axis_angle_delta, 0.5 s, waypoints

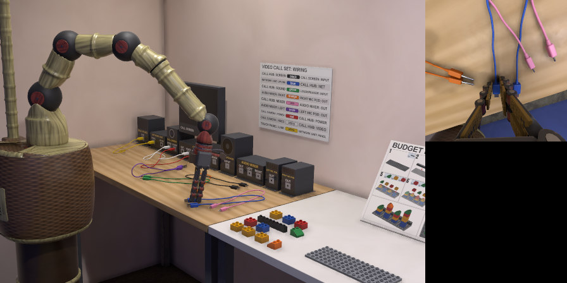R 376 -494 825, -16 8 -98, -45 -89 0, 18. Base. Camera -860 -1936 1451, 66 72 -21, 74 -68 0

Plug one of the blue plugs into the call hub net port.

position: 1.5 -3.2 17.8; rotation: 0.00 0.01 1.00 31.9; gripper: 0.0
base: 0.0 0.0 0.0
